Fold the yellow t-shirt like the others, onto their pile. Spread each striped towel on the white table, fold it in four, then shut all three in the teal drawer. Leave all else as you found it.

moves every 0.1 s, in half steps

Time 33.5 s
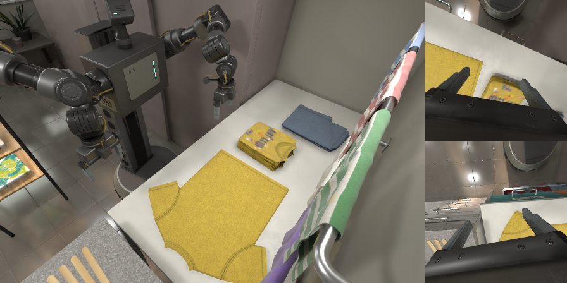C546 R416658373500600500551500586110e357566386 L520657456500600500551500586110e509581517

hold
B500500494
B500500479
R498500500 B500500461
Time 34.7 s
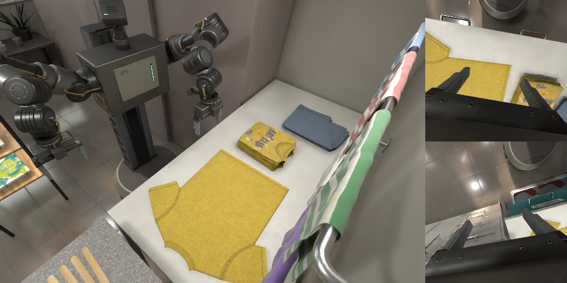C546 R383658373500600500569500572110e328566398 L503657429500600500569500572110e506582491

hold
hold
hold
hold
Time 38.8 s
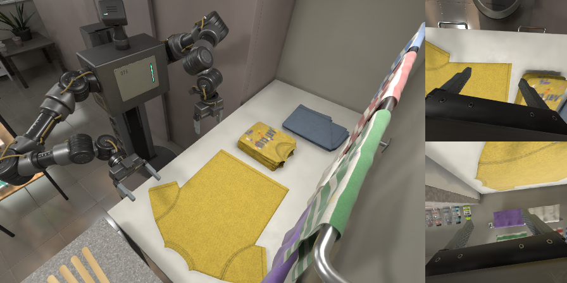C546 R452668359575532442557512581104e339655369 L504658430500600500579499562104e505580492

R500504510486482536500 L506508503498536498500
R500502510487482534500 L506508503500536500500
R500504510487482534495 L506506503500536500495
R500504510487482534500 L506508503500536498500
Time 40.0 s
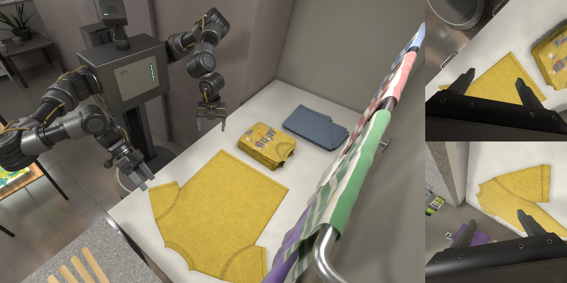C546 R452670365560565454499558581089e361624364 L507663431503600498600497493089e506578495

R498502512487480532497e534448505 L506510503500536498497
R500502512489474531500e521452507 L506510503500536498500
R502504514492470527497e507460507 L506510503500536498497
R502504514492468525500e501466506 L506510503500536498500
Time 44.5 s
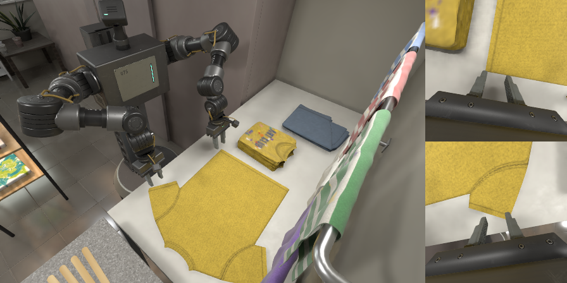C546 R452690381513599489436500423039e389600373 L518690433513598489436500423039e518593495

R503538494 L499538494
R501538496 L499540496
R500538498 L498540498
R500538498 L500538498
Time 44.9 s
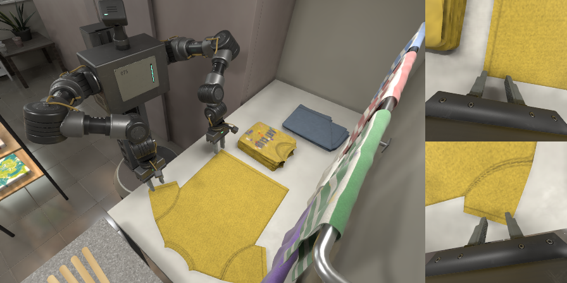C546 R453698380513599489436500423039e390605371 L518698432513599489436500423039e519599493

R500532500 L500532500
R500524500 L500524500
hold
hold
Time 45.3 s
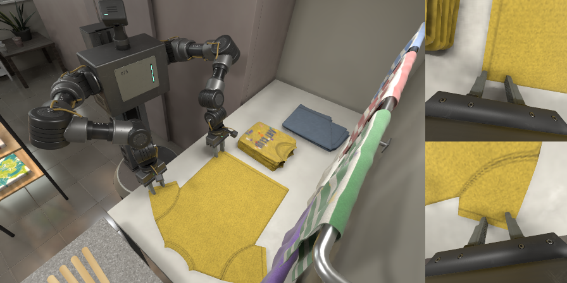C546 R453703380513599489436500423039e391609371 L518703432513599489436500423039e520602492

hold
hold
R500506500 L500504500
R500508500 L500508500
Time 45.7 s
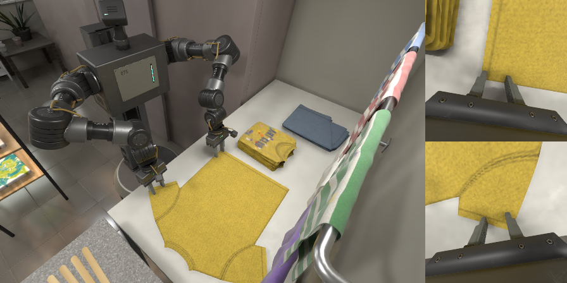C546 R453703380513599489436500423039e391609371 L518703432513598489436500423039e520602492

hold
R500508500
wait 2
R500508500500500500496 L498506498500500500496
R500508500500500500490 L496506497500500500490
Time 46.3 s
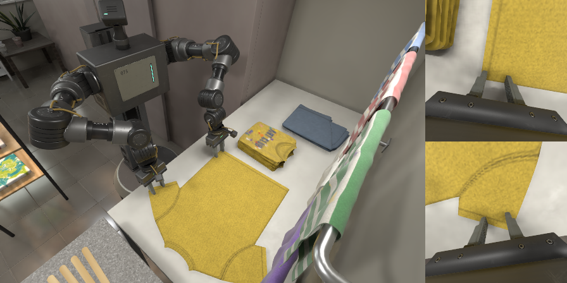C546 R453703380514598489436500423039e391609371 L518703432514598489436500423034e520603491

R500508500500500500490 L497506495500500502490
R500508500500500502490 L497508495500500502497
R498508500500500502497 L497506495
R498508500500500500492 L497506493500500500490
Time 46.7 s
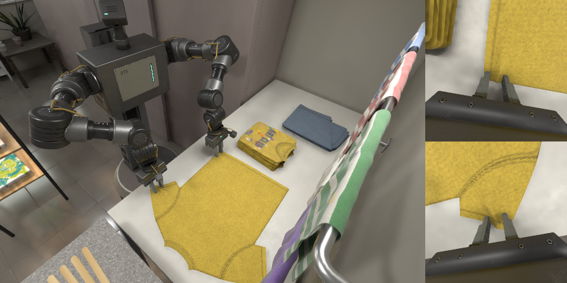C546 R453703381514598489436500423022e392609371 L517703432514598489436500423020e519603491

L497506493500500500495
R498508498500500502496 L497506493500500500497
L497506495
R498508498500500502495 L497508495500500502490
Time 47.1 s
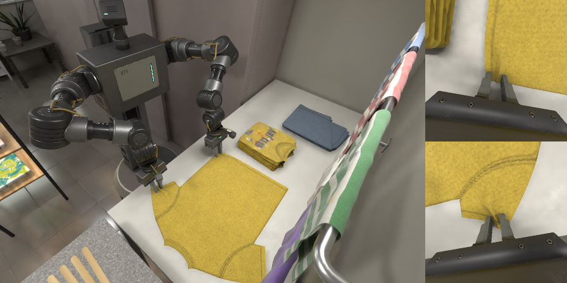C546 R453703381513598488436500423013e392609371 L516703431514598489436500423014e519603490

L497506495500500502490
R498508498502500500493 L495506493500500502494
R498508498502500500493 L495508491500500500494
L493508491
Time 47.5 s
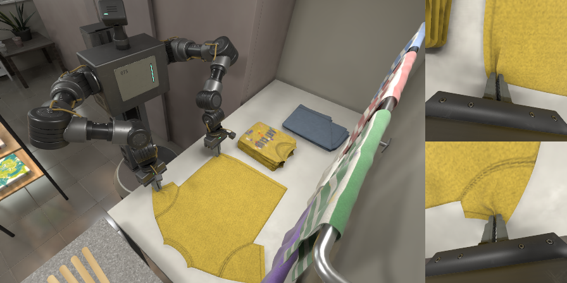C546 R453703380514598489436501423004e391609370 L516703430514598489436500423005e518603490

hold
hold
L498508498500500502490
hold
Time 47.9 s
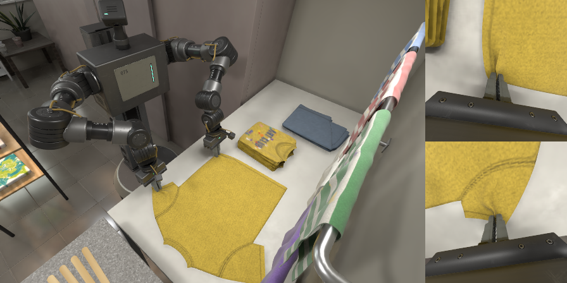C546 R453703380514598489436501423004e391609370 L515703429514598489436500423004e518603489

hold
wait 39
R496498501 L498496502
R493488503 L493486505
R486478510 L488478510
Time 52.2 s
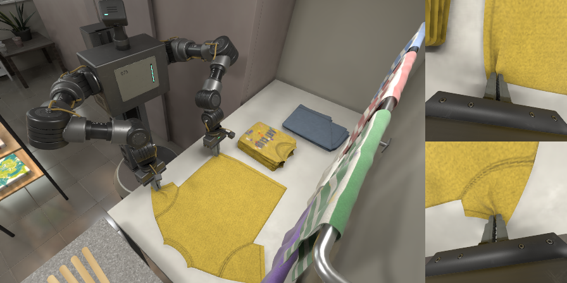C546 R452702381513599489436500423004e390609370 L514702430513598489436500423003e518602490

R479474519 L479474517
R470476528 L472478526
R463486531 L467486531e499476510
R461494531500500502500 L465492531502500500500
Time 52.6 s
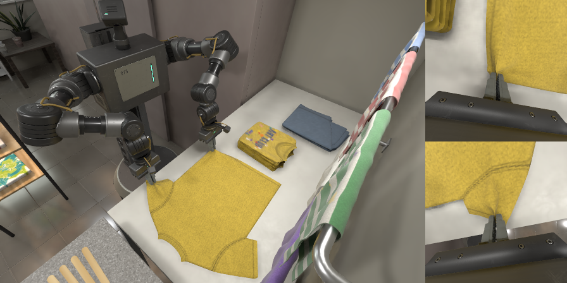C546 R446698386514598489436500423004e387606370 L509698435513598488436500423003e518598492

R463496533502500502500e488484502 L465496531504500503500
R463498533501500504500e490490500 L465500533
R462498535503500505500e488492500 L465500531503500505500
R462500535503500505500e488496498 L465498531503500505500
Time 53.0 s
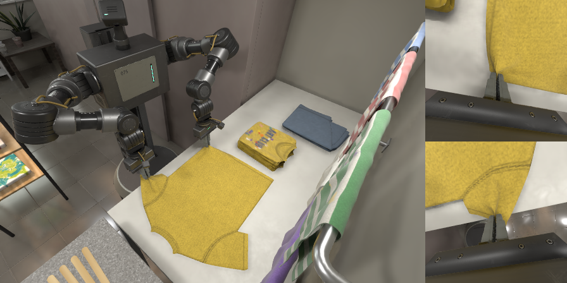C546 R439697392512599490436500423004e384604370 L502698440511599490436500423003e518596493

R461500533503500505500e488494498 L463498531503500505500
R459500532503500505500e490494499 L463498531503500505500
R461500533503500505500 L465500531503500505500
R461500533503500505500 L467502531503500505500
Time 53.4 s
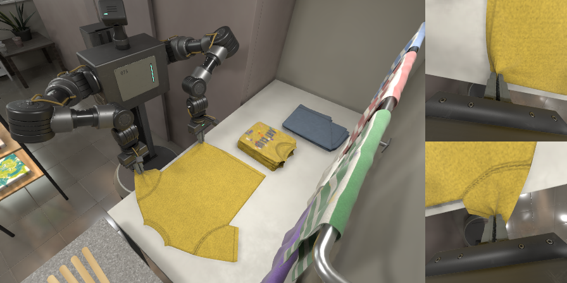C546 R431697398509599492436500423004e382602370 L495697446509599492436500423003e518595494

R463500533503500505500 L467502529503500505500
R468500527504500503500 L470500524
R477500521504500503500 L477500519504500503500
R488500510 L488500510
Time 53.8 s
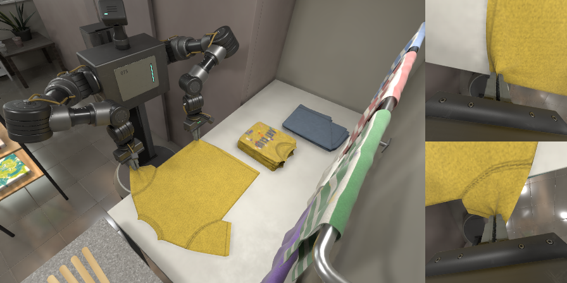C546 R425697403507600494436500423004e381602370 L490697451507600494436500423003e518594494

hold
hold
hold
hold
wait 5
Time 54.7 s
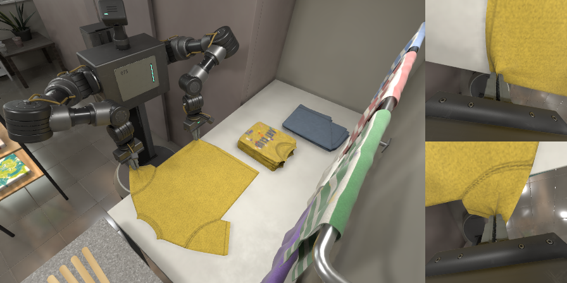C546 R425697403507600495436500423004e381602370 L490697451507600495436500423003e518594494

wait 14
R500498500 L500498502
R500488500 L500496500
R502476498500500502500 L500490500502500502500
R507462495502500502500 L502484498503500505500
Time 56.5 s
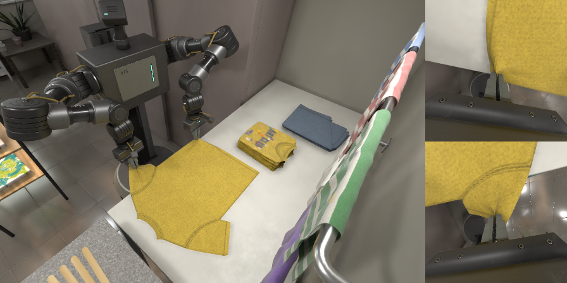C546 R425694403506600495436500423004e380601370 L490696451506600496436500423003e518594494

R511454492502500502500 L505480497503500507500
R516452486504500503500 L507482495503500507500
R518456485e492468513 L507482493503502505500
R523458481502500502500 L509484491505500505500
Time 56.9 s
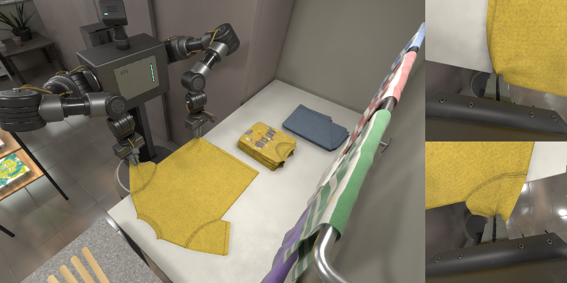C546 R429685400505600497436500423004e378595372 L491693450502600498436500423003e519592496

R526462478501500504500 L509484491505500505500
R530466472 L512486490503500505500
R537468469502500502500 L514488488503500505500
R537474469502500502500 L516490488503500505500
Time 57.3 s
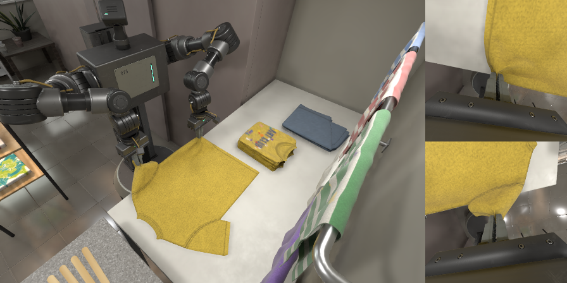C546 R435679395503600498436500423004e379591374 L494690448499600501436500423003e519592497

R537480469502500502500 L516490488503500505500
R537484469502500502500 L516492488503500505500
R539486467 L514494488503500505500
R540488465502500502500e530492513 L514496486503500505500
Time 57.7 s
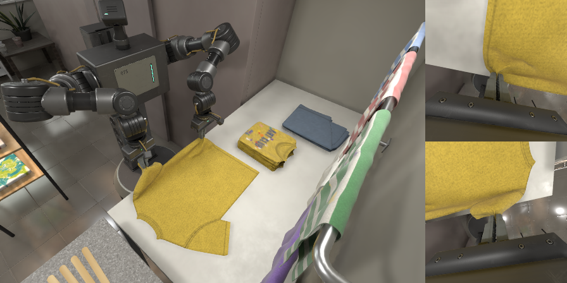C546 R442676389501600499436500423004e383590375 L496689445495600503436500423003e519592497

R540490465e534484517 L516496486503500505500
R542494466502500502500e537480522 L516496486503500505500
R542496466e537486520 L516498488504500503500
R542502464 L516500486504500503500
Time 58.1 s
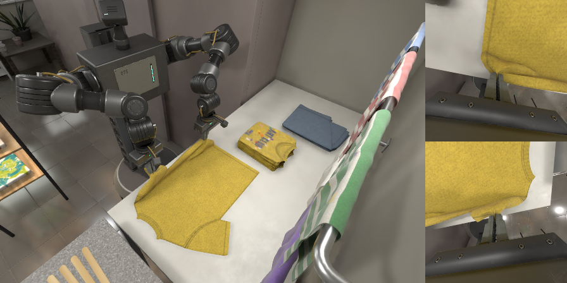C546 R451675382500600500436500423004e390587379 L500688443493600506436500423003e518593495

R540504463500500502500 L516500486503500505500
R540508465502500502500 L516502486503500505500
R540512465502500502500 L516504486503500505500
R539514467 L516506486503500505500
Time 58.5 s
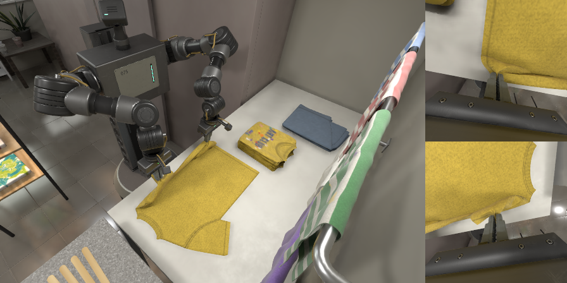C546 R459676375498600502436500423004e399589381 L503689440490599508436500423003e517594493

R539516467502500502500 L516506486503500505500
R537520469 L516508488503500505500
R537524469502500502500 L514508488503500505500
R535530471 L514510490503500505500
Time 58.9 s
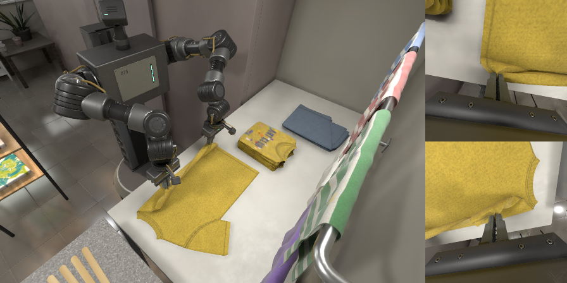C546 R466680369496600503436500423004e409594384 L506690437486598511436500423003e515597490

R532534473502500502500 L512512490503500505500
R526538478 L511516492505500505500
R523540481502500502500 L507516493505500505500
R518544485502500502500 L507518495505500505500
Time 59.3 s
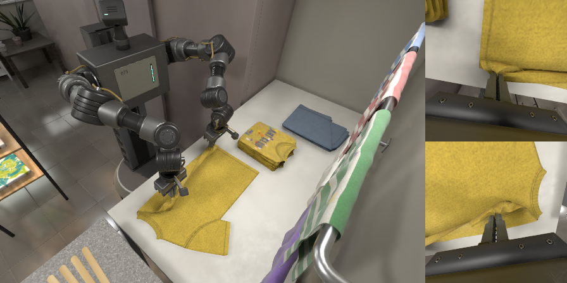C546 R471688365495600505436500423004e418601387 L508693436483598514436500423003e514600486

R516546486 L505518495503500505500
R511542492500500502500 L505516497503500505500
R505534495500500502500 L503512496503500505500
R502518498
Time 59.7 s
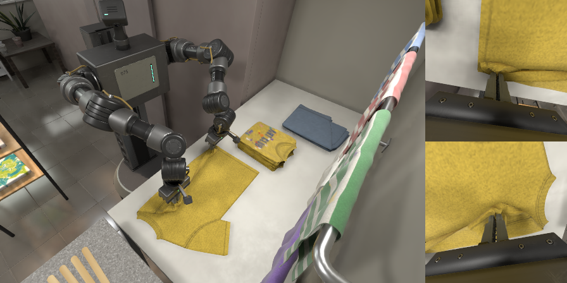C546 R473696364493600505436500423004e423608389 L509696435480597516436500423003e512604484

hold
R500500500 L500500502
hold
hold
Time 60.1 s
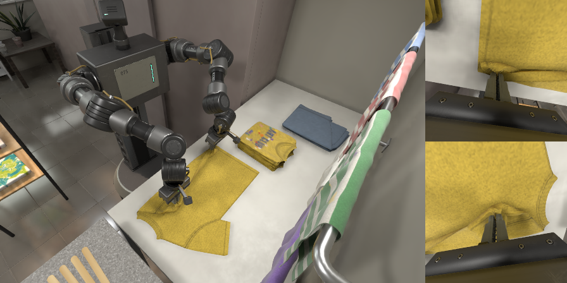C546 R473696364493600505436500423004e423609389 L509696435480597517436500423003e512604483

hold
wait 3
L500500500500500500510
R500500500500500500504 L500500500500500500505
R500500500500500500509 L500500500500500500509
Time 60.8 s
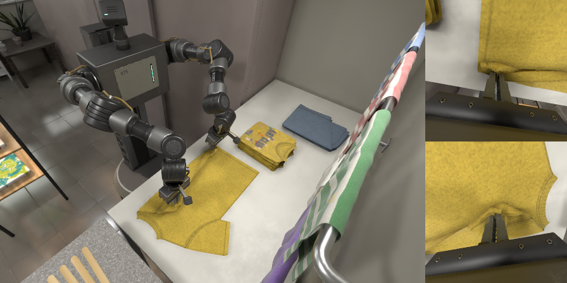C546 R473696363493600505436500423004e423609389 L509696435480597517436500423012e512604483

hold
hold
R507500495498500498500 L505500495498500498500
R516498486497500495504 L514500486493500493504
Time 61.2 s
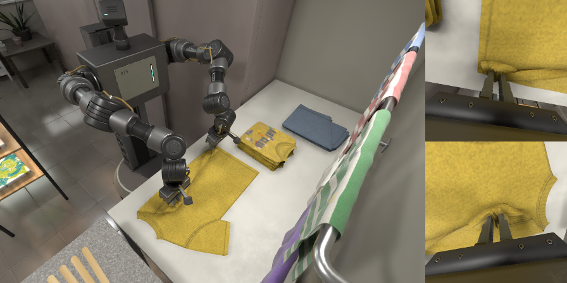C546 R474696363494600505436500423017e423609389 L509696434481597516436500423016e512604483

R526496478493500491500 L528498476488500486500
R535494471488500486510e495512493 L539494469485500482510
R537480469483500479500e480500483 L543480470483500479500e507488509
R533462471481500477505 L540464476483500479505
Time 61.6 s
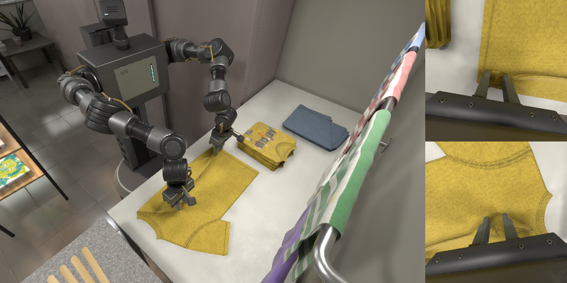C546 R480694357504600496436500423032e423610388 L517694429492600506436500423031e512603484

R526446478481500479500 L533452483485500482500
R518442487484500483503 L524446489488500486504
R511444492490500486500 L517446494492500489500
R507446493493500491503 L514446498493500493503
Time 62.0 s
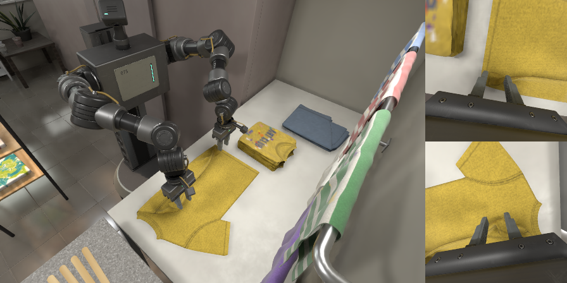C546 R484683355515598487436500423038e416604385 L521684427502600499436500423039e513596488

R505446495495500493500 L512446500495500493500
R505444497495500495500 L512444502495500493500
R504450499497500495500 L510448503495500495500
R502458500497500495500 L506456503497500495500
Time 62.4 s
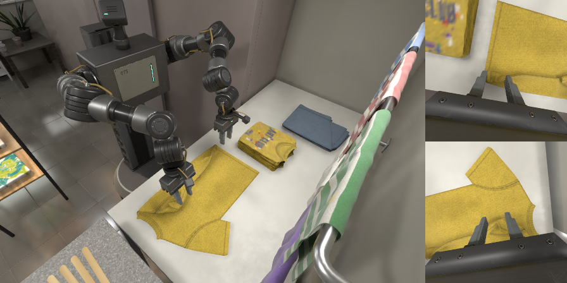C546 R485673354519597484436500423038e414598386 L523674427506600495436500423038e512589492

R500476500 L504472503498500498500
R500490500498500498503
hold
hold
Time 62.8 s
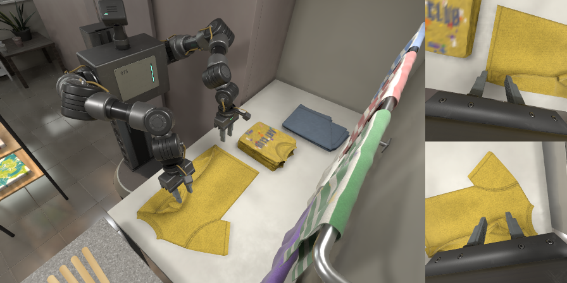C546 R485671354520596483436500423041e412596386 L524671427507600495436500423038e512587493

R500500500
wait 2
R498502502 L498502502
R488506514 L489508508497500495500
R475514529496500497503 L479516519493500491500
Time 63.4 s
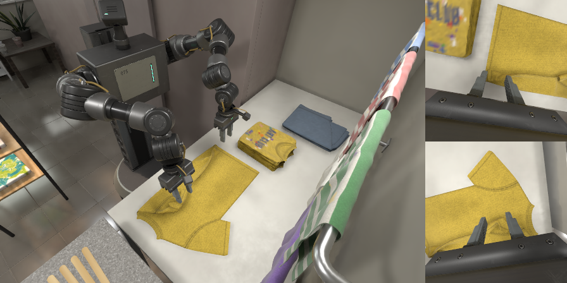C546 R484671355520597483436500423041e411596385 L523672428507600494436500423038e512587493

R461524545493500493500 L467528529488500486500
R453534556493500491504 L458538536484500483500
R451544557494500489500 L456548536483500481500e521502523
R456552552494500489500 L459552532483500481500
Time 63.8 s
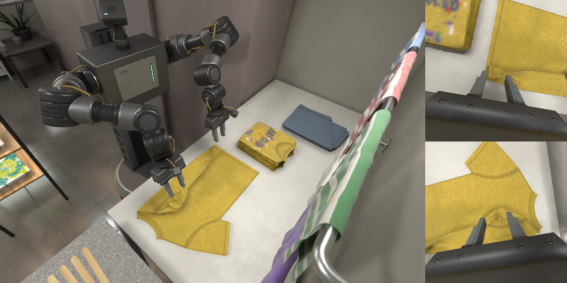C546 R476677364525594479436500423045e399597378 L516679434518597485436500423038e518587499

R459558544491500491500e461522476 L465556529483500481500
R464562537493500491503e474522482 L470558526485500482500
R469566532495500493500e486530484 L474564522488500484500
R474568526497500495500 L479564519492500489500
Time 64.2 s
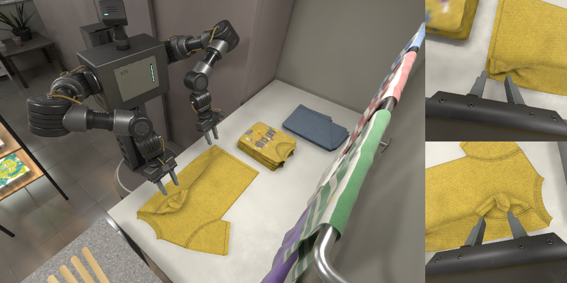C546 R468689372531591474436500423048e393601374 L510690439530592475436500423038e518591497

R479564519498500498500 L482558513
R488550510 L490546511
R502528498 L500526502
R516512488 L509510493
